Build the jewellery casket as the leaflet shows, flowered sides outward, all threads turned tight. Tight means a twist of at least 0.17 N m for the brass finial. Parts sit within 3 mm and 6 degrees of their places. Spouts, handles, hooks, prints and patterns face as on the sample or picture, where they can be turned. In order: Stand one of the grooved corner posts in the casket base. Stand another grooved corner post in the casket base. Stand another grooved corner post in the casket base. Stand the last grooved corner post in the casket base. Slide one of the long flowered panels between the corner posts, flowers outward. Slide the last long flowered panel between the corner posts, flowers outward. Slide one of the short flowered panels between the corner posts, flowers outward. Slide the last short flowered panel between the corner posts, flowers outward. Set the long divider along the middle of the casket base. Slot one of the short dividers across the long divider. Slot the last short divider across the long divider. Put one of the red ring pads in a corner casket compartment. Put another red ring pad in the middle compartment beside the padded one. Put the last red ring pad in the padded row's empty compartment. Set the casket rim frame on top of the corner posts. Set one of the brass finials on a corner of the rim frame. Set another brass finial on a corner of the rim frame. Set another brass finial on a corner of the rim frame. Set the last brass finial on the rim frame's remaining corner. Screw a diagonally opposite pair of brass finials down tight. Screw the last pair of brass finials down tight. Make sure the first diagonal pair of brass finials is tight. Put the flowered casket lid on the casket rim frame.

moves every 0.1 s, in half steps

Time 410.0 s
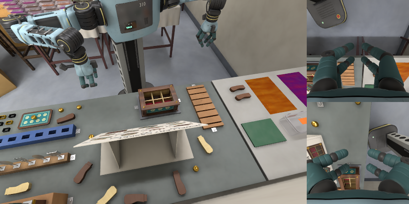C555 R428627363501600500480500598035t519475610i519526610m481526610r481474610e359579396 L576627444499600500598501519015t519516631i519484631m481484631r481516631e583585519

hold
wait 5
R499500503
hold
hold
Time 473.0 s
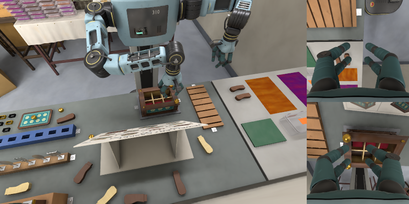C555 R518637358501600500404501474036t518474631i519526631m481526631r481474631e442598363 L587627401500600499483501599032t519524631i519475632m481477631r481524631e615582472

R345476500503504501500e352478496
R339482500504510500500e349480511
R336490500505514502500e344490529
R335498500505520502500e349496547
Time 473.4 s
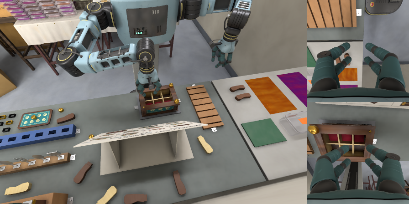C555 R492633358502600501402502478036t518474631i519526631m481526631r481474631e416595364 L587627401500600499483501599032t519524631i519475632m481477631r481524631e615582472

R335506500505526502500e351494564
R336512500505532502500e354488580
R336520500505536502500
R336524500504536503500
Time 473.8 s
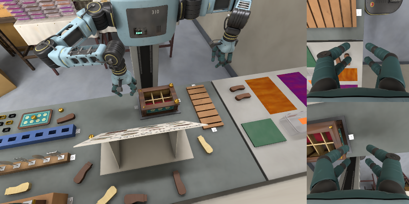C555 R464635357503600503400503495036t518474631i519526631m481526631r481474631e390594377 L587627401500600499483501599032t519524631i519475632m481477631r481524631e615582472

R336526500504532503500
R338526499504528503500
R338526499504522503500
R338526499504520503500
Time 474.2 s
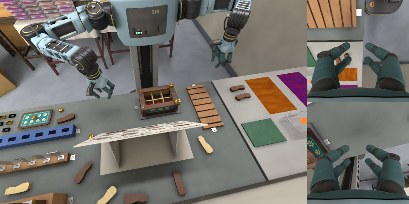C555 R437640357503600505401503512036t518474631i519526631m481526631r481474631e372587398 L587627401500600499483501599032t519524631i519475632m481477631r481524631e615582472

R341526500504520503500
R341528500504520503500
R343532499504518503500
R343538499504518503500
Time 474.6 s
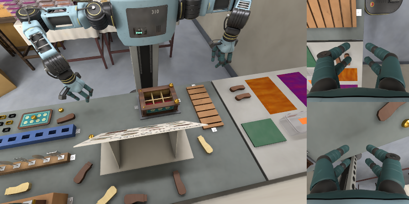C555 R409645356504600507403502524036t518474631i519526631m481526631r481474631e366578415 L587627401500600499483501599032t519524631i519475632m481477631r481524631e615582472

R345546500503518501500
R352552500503518501500
R361556500502516504500
R388554500502514504500e499508503
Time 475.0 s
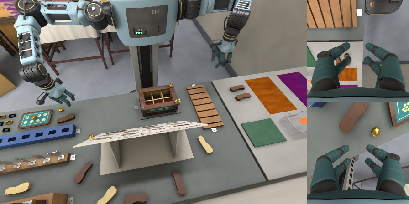C555 R384654356505599509406501534036t518474631i519526631m481526631r481474631e365574422 L587627401500600499483501599032t519524631i519475632m481477631r481524631e615582472

R421550499
R455538500
R480522501
hold
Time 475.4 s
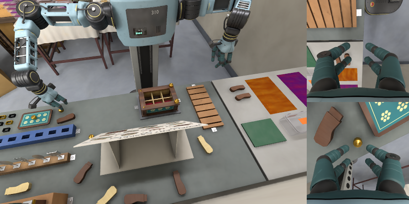C555 R373661356504599510407500538036t518474631i519526631m481526631r481474631e365576421 L586626401500600499483501599032t519524631i519475632m481477631r481524631e615582472

hold
hold
hold
R503500501500502500500
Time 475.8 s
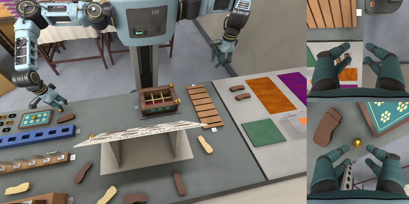C555 R373661356504599509407500537036t518474631i519526631m481526631r481474631e365576421 L587627401500600500483501599032t519524631i519475632m481477631r481524631e615582472

R504506503
R504518504
R504528507
R503532505
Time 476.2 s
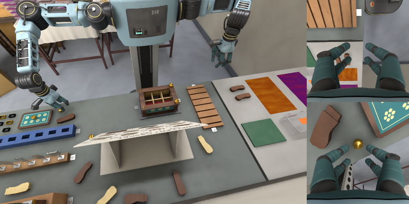C555 R373664356504599510408500538036t518474631i519526631m481526631r481474631e365577420 L587627401500600500483501599032t519524631i519475632m481477631r481524631e615582472

R502528504t500504500i500495500m500495500r500504500
R501518502
Rt500504500m500495500r500504500
R501502502t500504500i500495500m500495500r500504500
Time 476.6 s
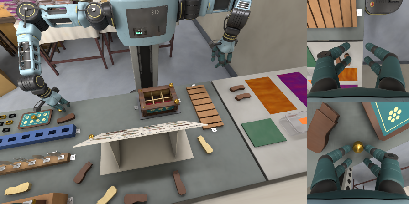C555 R373668356504599510408500538028t518478631i519522631m481521631r481478631e365578419 L587627401500600500483501599032t519524631i519475632m481477631r481524631e615582472

Rt500504500m500495500r500504500
Rt500504500i500496500r500504500
R501498502t500501500i500497499m500497499
R501494502t500504499i500492498m500493498r500507498
